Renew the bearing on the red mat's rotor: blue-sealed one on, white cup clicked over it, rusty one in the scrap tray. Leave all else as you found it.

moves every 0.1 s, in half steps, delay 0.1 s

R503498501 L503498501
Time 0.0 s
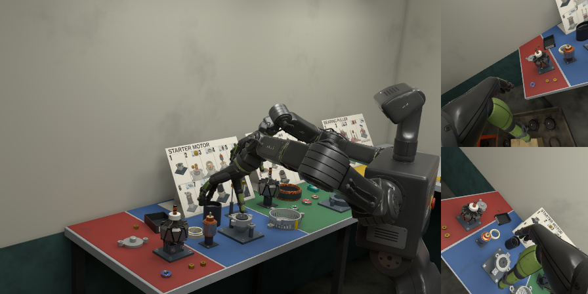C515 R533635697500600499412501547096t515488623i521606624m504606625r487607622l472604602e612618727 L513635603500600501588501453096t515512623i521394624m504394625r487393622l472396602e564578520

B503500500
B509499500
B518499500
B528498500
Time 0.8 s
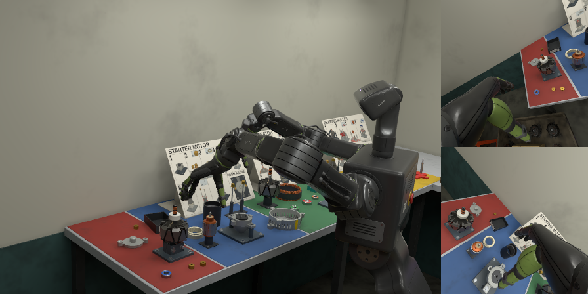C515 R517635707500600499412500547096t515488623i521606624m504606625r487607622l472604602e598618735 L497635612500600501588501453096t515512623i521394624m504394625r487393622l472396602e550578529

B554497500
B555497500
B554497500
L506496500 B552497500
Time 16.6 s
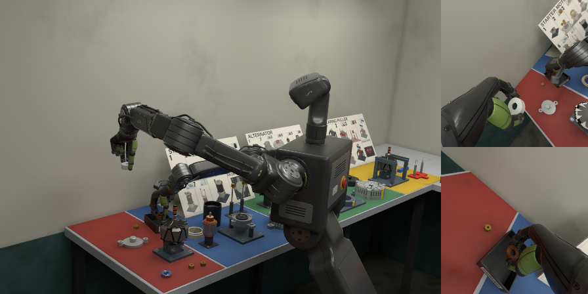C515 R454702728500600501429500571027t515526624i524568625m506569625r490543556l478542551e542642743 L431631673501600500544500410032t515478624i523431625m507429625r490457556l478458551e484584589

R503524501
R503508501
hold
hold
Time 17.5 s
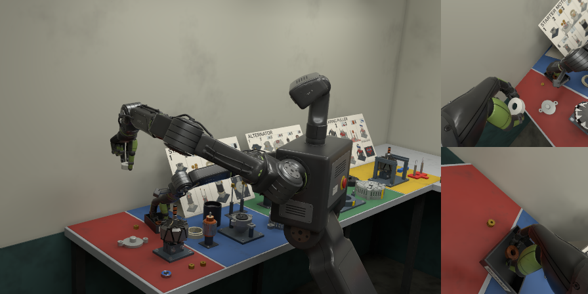C515 R454708729500600500429500571028t515526624i524568626m506569625r490543556l478542551e542645742 L431631673501600500544500410032t515478624i524431625m507429625r490457556l478458551e484584589

hold
R504496499i500503500
R504484499t500498500
R503468501t500498500i500502500
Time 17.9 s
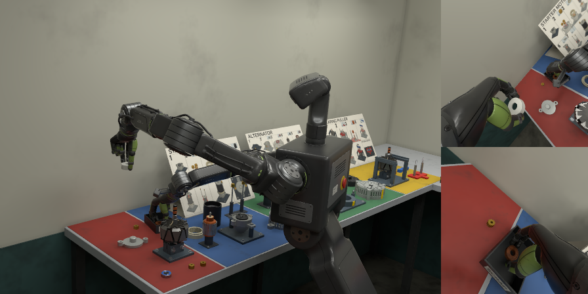C515 R454708728500600500429500571035t515522624i524572625m506573625r490543556l478542551e542645742 L431631673501600500544500410032t515478624i524431625m507429625r490457556l478458551e484584589

R503448501i500501500r500499502l500499501
R501436497500498500500t500495500i499504500m500504500r500498506l501498505
R492432477500488500500r500498504l501499504
R478434453500476500500r500499506l501499506 Lt504467488i498515496
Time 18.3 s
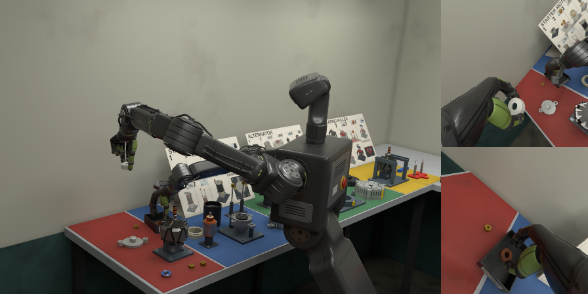C515 R454698728500600501429500570039t515520624i524574626m506574625r490542558l478540552e541640744 L431631673501600500544500410032t515478624i524431625m507429625r490457556l478458551e484584589

R471438428500468500500r500499505
R469442416500466500500l500499504
R472450406500466500500r500500502l500500502
R475456403498466501500r500500501
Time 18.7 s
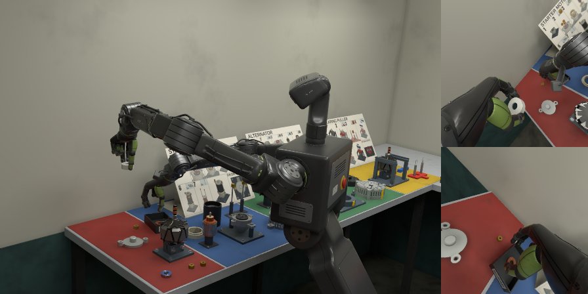C515 R448685714500600501416500554045t515517624i524577626m506577625r490540565l478539558e537633739 L431631673500600500544500410032t516477624i524431625m507429625r490457556l478458551e484584589

R482460398498464501500
R488466398500464500500e474472448
R495474393500464500500
R502482390500464500500
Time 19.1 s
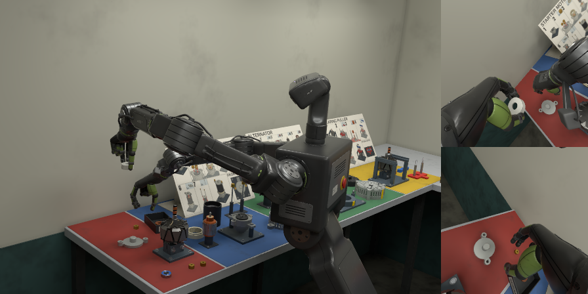C515 R443677692500600500405500530045t515517624i524577626m506577625r490540566l478539559e531628729 L431631673501600500544500410032t516477624i524431625m507429625r490457556l478458551e484584589

R513490391498464501500
R520498392498466501500
R530510395498466501500
R537520399500464500500
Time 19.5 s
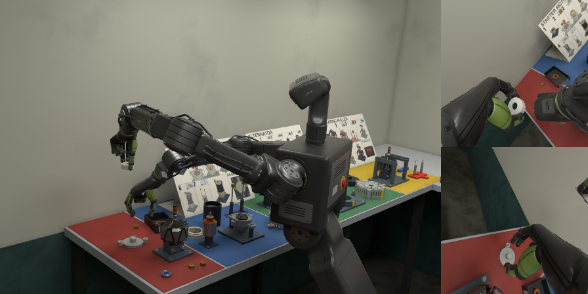C515 R444675669500600500400500504045t515517624i524577626m506577625r490540566l478539559e528626719 L431631673501600500544500410032t516477624i524431625m507429625r490457556l478458551e484583590

R548530405500464500500
R555536412500464500500e502532476
R561544422498464501500 Lt501468489
R565552429498464501500
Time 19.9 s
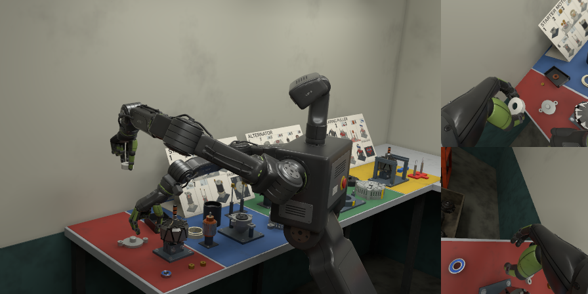C515 R453682648500600501403500477045t515517624i524577626m506577625r490540566l478539559e527631712 L431631673501600500544500410032t516477624i524431625m507429625r490457556l478458551e484583590

R568560441500466500500e512552491
R566562448500468500500
R551554466500474500500
R532538482498482501500
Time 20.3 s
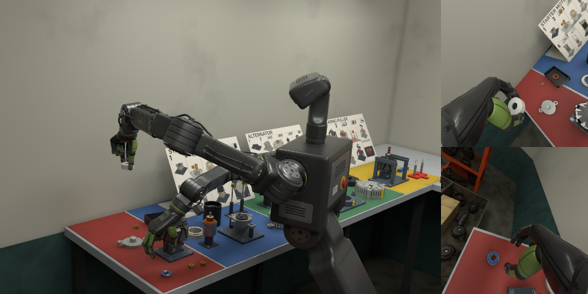C515 R467694634500600500412500453045t515517624i524577626m506577625r490540566l478539559e530640711 L431631673501600500544500410032t516477624i524431625m507429625r490457556l478458551e484583590

R515520494
R506506500500498500500
hold
hold
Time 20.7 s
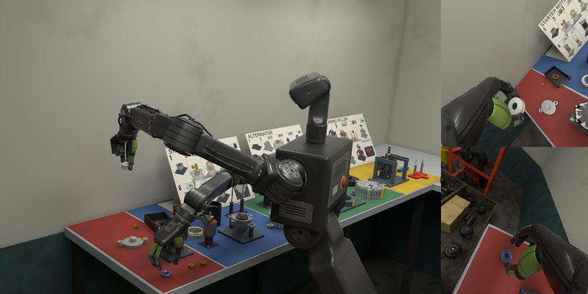C515 R471700631500600500416500446045t515517624i524577626m506577625r490540566l478539559e531644711 L431631673501600500544500410032t516477624i524431625m507429625r490457556l478458551e484583590

hold
R503516503
R502536506t500506500i500494500m500494500
R501542504t500512500i500488500m500488500
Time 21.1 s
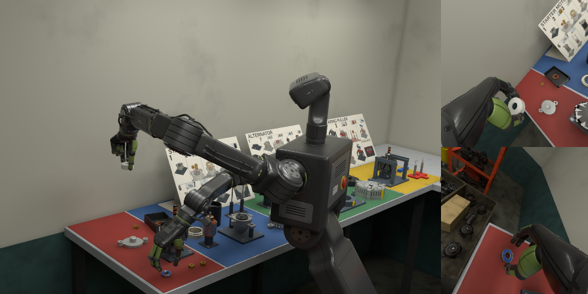C515 R471703632500600500416500446045t515517624i524577626m506577625r490540566l478539559e531644711 L431631673500600500544500410032t516477624i524431625m507429625r490457556l478458551e484583590

R503532501i500488500m500488500e511530490
R504518500t500508500i500494500m500495500
Rt500502499i500499499m500499499
Rt501509498i499497499m500496498r500500498l501500498
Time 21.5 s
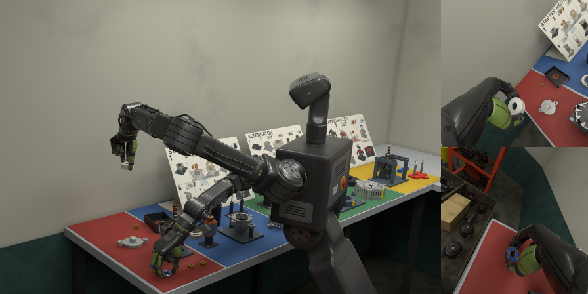C515 R471708632500600500416500446029t515524625i524567626m506568626r490540566l478539559e533649710 L431631673500600500544500410032t516477624i524431625m507429625r490457556l478458551e484583590

Rt501515496i499493498m500492497r500500497
Rt501517496i499492498l501500497
Rt501517496i499491498m500491497r500500497
R503498503r500500497l501500498
R503482503l500500498
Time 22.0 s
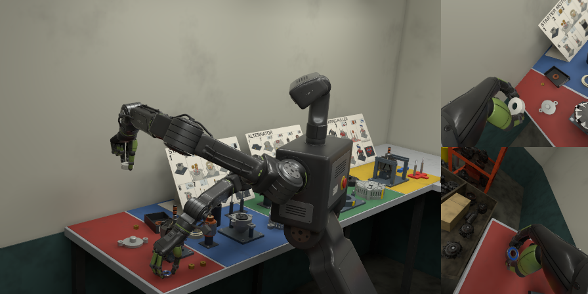C515 R471708632500600500416500446027t515525624i524566625m506568625r490540562l479539556e533649710 L431631673501600500544500410032t516477624i524431625m507429625r490457556l478458551e484583590

R503460503r500500497l500500498
R502434506500508500500t501514496i499494498m500492497l500500498
R504418511500516500500t501511497i499495499m500493498r500501497l500501498
R506408521500520500500l500501498e490464519
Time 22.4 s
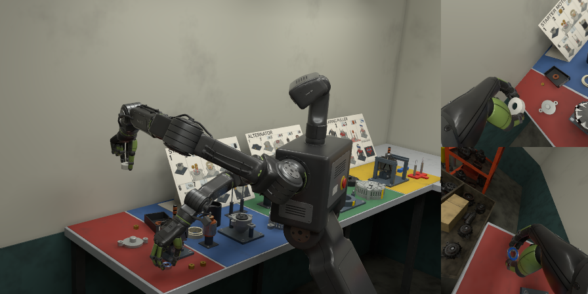C515 R471699633500600500414500449027t515525624i524566625m506568625r490540559l479539554e531645711 L431631673501600500544500410032t516477624i524431625m507429625r490457556l478458551e484583590

R505404530500522500500t501513497
R504406541500522500500t501514496i499493498m500492497r500501499l500501499e489442528
R505408547500522500500t501516496m500491497l500501499e492430535
R506414557500524500500t501517496i499492498e496422542
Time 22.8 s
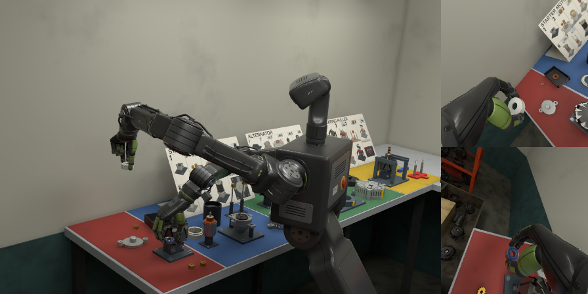C515 R472679640499600500407500464027t515525624i524566625m506568625r490541557l478541552e529636717 L431631673500600500544500410032t516477624i524431625m507429625r490457556l478458551e484583590

R506420564500524500500r499501499l500501499e504426545
R507430572500522500500e510438550 Le497504503
R506438581499522498500e517434553 Le499504503
R507458589501522497500e523450557
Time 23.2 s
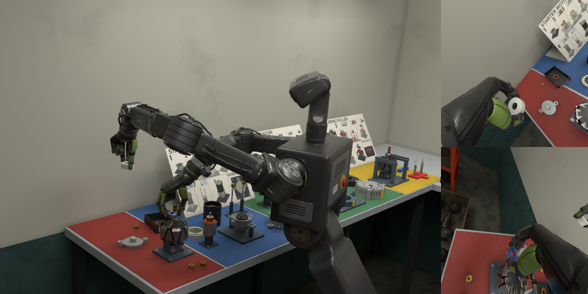C515 R472664654499600500402499480027t515525624i524566626m506568625r490542556l478542551e530620728 L431631673501600500544500410032t516477624i524431625m507429625r490457556l478458551e484583590

R506466585500520500500
R506488568500516500500t501514497i498494498m500492497r500501500
R502496546500510500500t501511498i499495499m500493498 L503496501
R502502523502506499500
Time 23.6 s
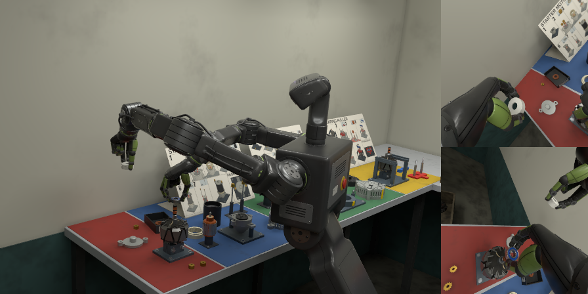C515 R473659670499600499400499494027t515525624i524566625m506568625r490543556l478542551e535613739 L431631674500600500544500410032t516477624i524431625m507429625r490457556l478458551e484584590

Rt501512497
hold
hold
hold
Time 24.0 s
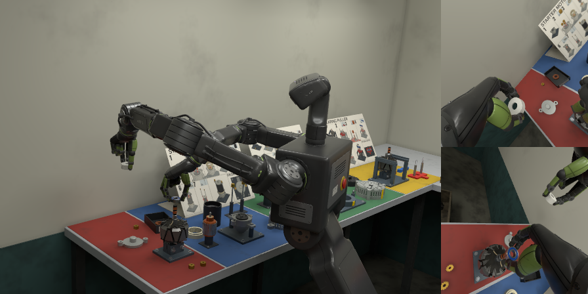C515 R473659672500600500400500496027t515525624i524566626m506568626r490543556l478542551e536613741 L431631673501600500544500410032t516477624i524431625m507429625r490457556l478458551e484584590

R502510499
R499522498
R499530498
R502532499
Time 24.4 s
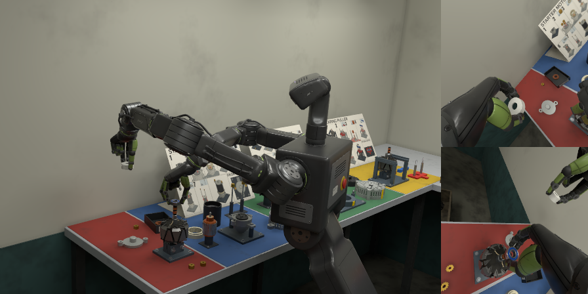C515 R472662672500600500400500496027t515525624i524566626m506568626r490543556l478542551e536615740 L431631673500600500544500410032t516477624i524431625m507429625r490457556l478458551e484584590

R504538500
R503542501t501513497
R503536501
R503526501
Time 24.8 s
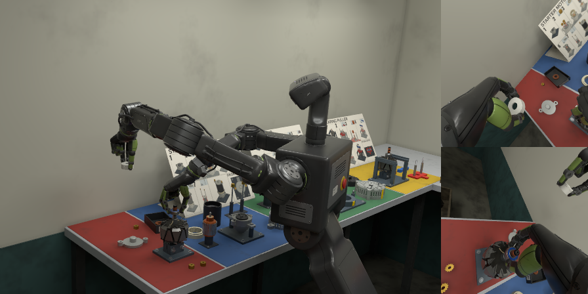C515 R472671672500600500400500496027t515524624i524566626m506568626r490543556l478542551e535619740 L431631673500600500544500410032t516477624i524431625m507429625r490457556l478458551e484584590

R503518501
R503516501
R503508501
Rt502514497
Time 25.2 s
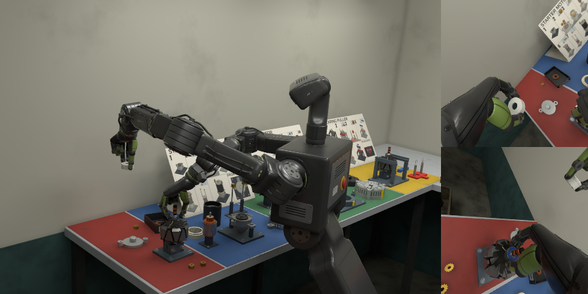C515 R472675671500600500400500496027t515524624i524566626m506567625r490543556l478542551e535622740 L431631673500600500544500410032t516477624i524431625m507429625r490457556l478458551e484584590

Rt502516496i499494498m499492497 Lt503468489m498517494
Rt502518496i498493498
Rt501513497i499495499m500494498
R503500501t500504499i500498500m501498500 Lt503467488
R503498501t500499500i500501500m501501500
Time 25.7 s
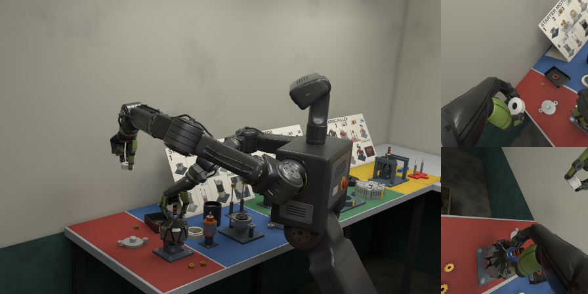C515 R472675671500600500400500496027t516524624i524566625m506567625r490543556l478542551e535622740 L431631673500600500544500410032t516477624i523431625m505429625r490457556l478458551e484584590

Rt500497500i500503500m500503500 Lt503465487i498517495m500518493
R504498500t500495500i500506500m500505500
Rt500495500i500509500m500506500r500498503l501498503 Lt503464486i498518494m500519492
R503494501t500495500m500506500r500497504l500499503 Lt503463486
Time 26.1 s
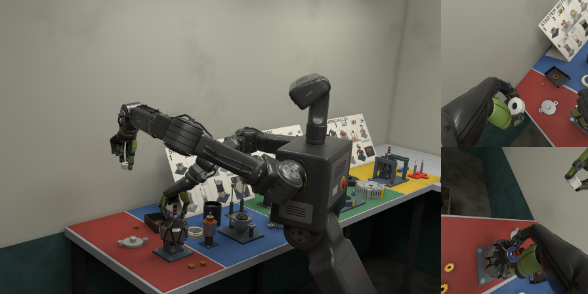C515 R472675671500600500400500496036t515520624i524570626m506572625r490543556l478542551e535622740 L431631673501600500544500410032t516477624i524431625m505429625r490457556l478458551e484584590

R503478501t500496500i500507500m500506500r500498506l501498506 Lt503462485i498519494m501520492
R503458501i500504500r500500504l500499504
R504432500r500500503 Lt503460484
R508416504t500495500i500505500m500505500r500500502l500500502 L506498500t504460483i497519494
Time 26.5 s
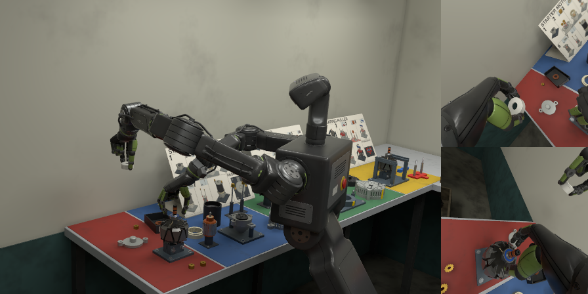C515 R472669672500600500400500496048t515515624i524578626m506578625r490541562l478540557e535619740 L431631673500600500544500410032t516477624i525431625m507429625r490457556l478458551e484584590

R518426515t500491500i500509500m500509500r500500502 L517504500t504459482i497520493m499521491
R531450531r500500502l501500502 L532514499t505458482
R548470550r500500502 L558526500499498503500m499522491
R562482564e548500567 L578536499499496503500t505457481i496521493
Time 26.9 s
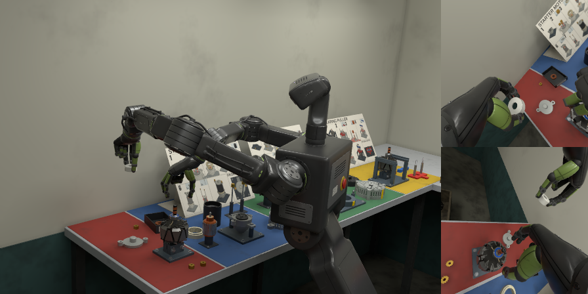C515 R476656676500600500400500496064t515507624i524587626m507587625r490540565l479539559e538611744 L435633673500600500544500410032t515477624i525431625m507429625r490457556l478458551e484583588

R569492571e557510573 L589540499500496500500t505456480m499523490
R569502571 L590544501500496500500
R565508568 L590546501500496500500
R560516563 L587552500499496498500e511484496
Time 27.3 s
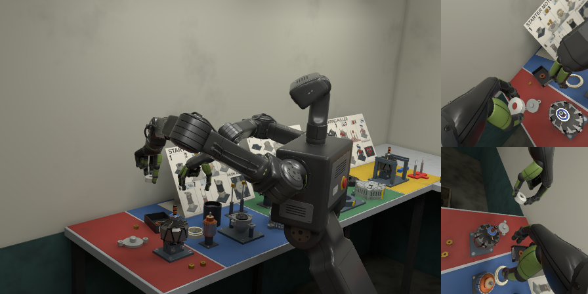C515 R490655691499600500400499496066t515507624i524587626m507587625r490540566l479540559e550612759 L454643673499600500547500412032t515477624i524431625m508429625r490457556l478458551e488579582

R546514549 L583552499499496498500e507486506
R531512531 L575554500500496500500e497498510
R514506514 L554544501e488516507
L530534500e485520506
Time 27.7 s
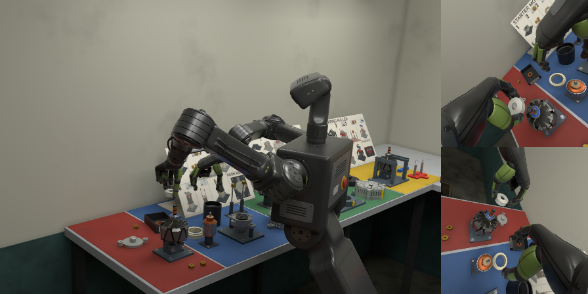C515 R499658700499600500400499496066t515507624i524587626m507587625r490540566l479540559e561614768 L471654673500600500549500413032t515477624i524431625m508429625r490457556l478458551e490576582

L512518498499498498500e491512503
Le497504503
hold
R504496500 L503496501t506456480
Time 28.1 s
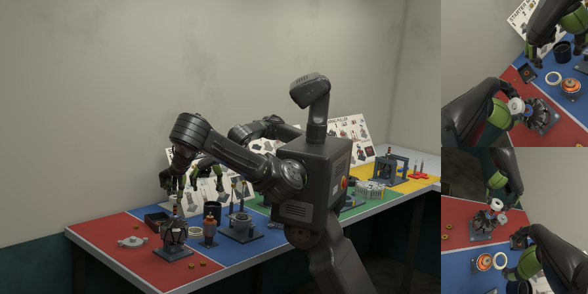C515 R498658700500600500400500496066t515507624i524587626m507587625r490540566l479540559e562614769 L473658673501600500550499413032t515477624i524431625m508429625r490457556l478458551e488579582

hold
hold
hold
hold
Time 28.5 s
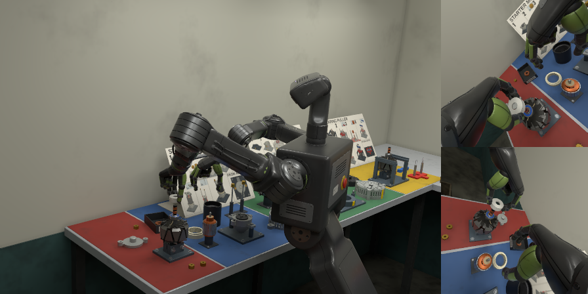C515 R499658700500600500400500496066t515507624i524587626m507587625r490540566l479540559e562614769 L473658673500600500550499413032t516477624i524431625m508429625r490457556l478458551e488579583

hold
R502500499 L504498500501500502500
hold
hold
hold
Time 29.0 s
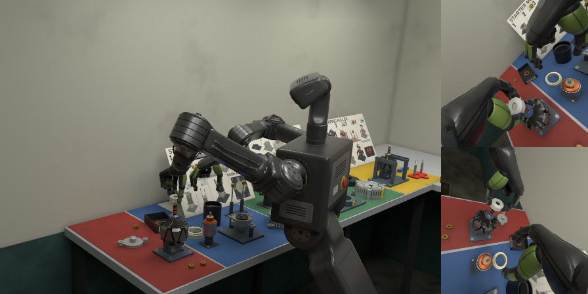C515 R499658700500600500400500496066t515507624i524587626m507587625r490540566l479540559e562614769 L473658674500600500550500413032t516477624i524431625m508429625r490457556l478458551e488579583

L502512499
L504528500
L504542500
L503548501
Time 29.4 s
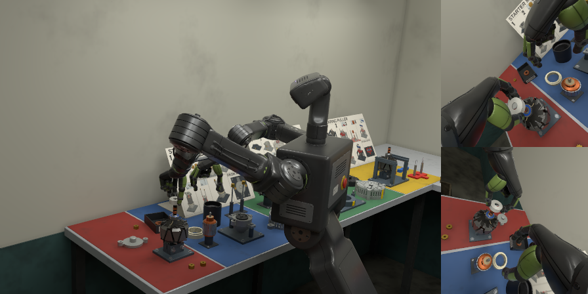C515 R499658700500600500400500496066t515507624i524587626m507587625r490540566l479540559e562614769 L473661674500600500550500413032t516477624i524431625m508429625r490457556l478458551e487580583

L503548501
L504546500
L503536501
L503526501
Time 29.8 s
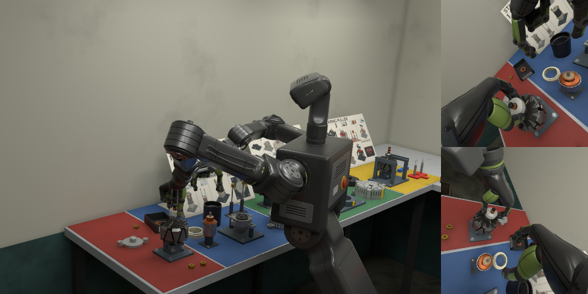C515 R498658700500600500400500496066t515507624i524587626m507587625r490540566l479540559e562614768 L473671674500600500550500413032t516478624i524432625m508430624r490457556l478458551e483586586

L504522500
L504526500m497521492
hold
L502522499
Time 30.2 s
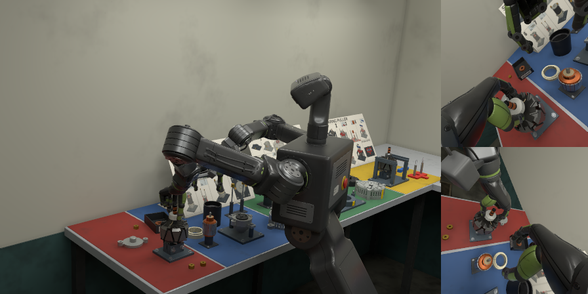C515 R499658700500600500400500496066t515507624i524587626m507587625r490540566l479540559e561614768 L473675674499600501550501413032t516479624i523433625m507431624r490457556l478458551e482589586

hold
hold
L502504499
L502490499
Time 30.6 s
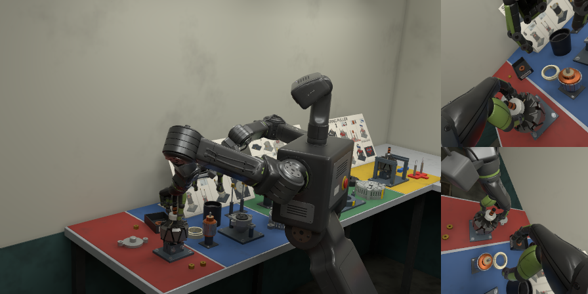C515 R499658700500600500400500496066t515507624i524587626m507587625r490540566l479540559e562614768 L473675674499600501550501413031t515479624i523433625m504431624r490457556l478458551e482589587

L502488499
hold
R506496498
hold
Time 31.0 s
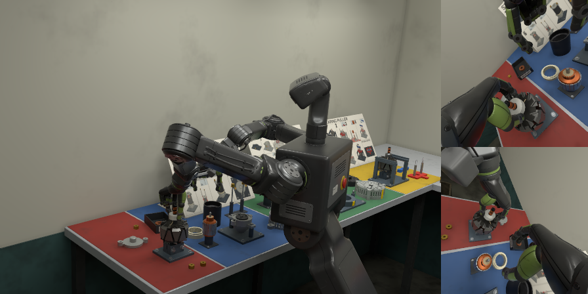C515 R498658700500600500400500496066t515507624i524587626m507587625r490540566l479540559e562614769 L473674674500600500550500413032t516478624i523432625m504431625r490457556l478458551e483587586

L503492501t503465488i498516495m501516494
L503494501t501488497i499506498m501506498
L503498501t500501500i500499500m500499500
Lt500503500i500497500m499497500
Lt500504500i500495500m499495500
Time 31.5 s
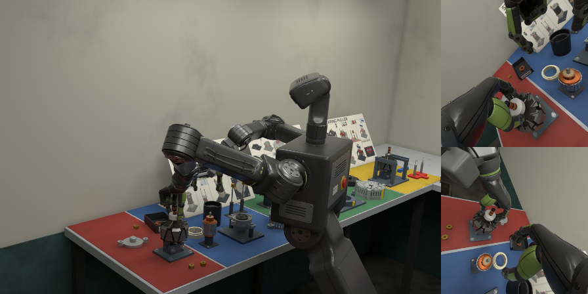C515 R499658700500600500400500496066t515507624i524587626m507587625r490540566l479540559e562614768 L473674674500600500550500413036t516481624i523431625m505429625r490457556l478458551e483588586

Lt500511499i500486500m500486500r500501504l500502504
Lt500509499i500490500m501491500r500501503l500501503
Lt499504500m502496500r500502506l501502505
L502496499t499504500i500495500m502496500l500500503
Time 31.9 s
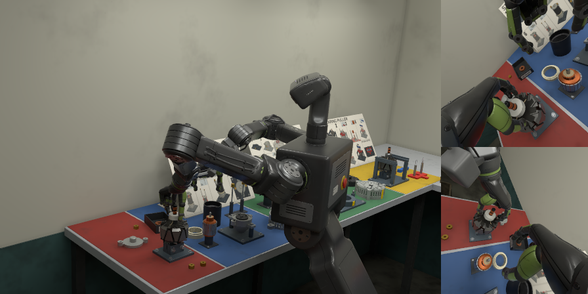C515 R499658700500600500400500496066t515507624i524587626m507587625r490540566l479540559e561614768 L473674674500600500550500413056t516490624i523419625m505418625r490458559l478459554e483587586

L504484499t500505500i500493500m501494500l500500503
L504466499t500504500r500500502l500500502
L503440501m500497500r500500502e519466489
L503416501r500500502l501500501
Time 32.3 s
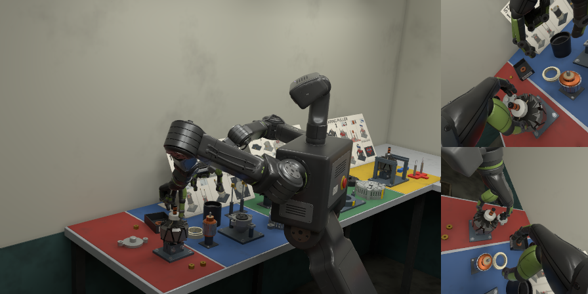C515 R499658700500600500400500496066t515507624i524587626m507587625r490540566l479540559e561614768 L473669673500600500550500413067t515494624i523413625m506413625r490460563l478460557e484585586

L502402499r500500502l501500501
L502404499r500500502
L503426501
L503450501l500501501
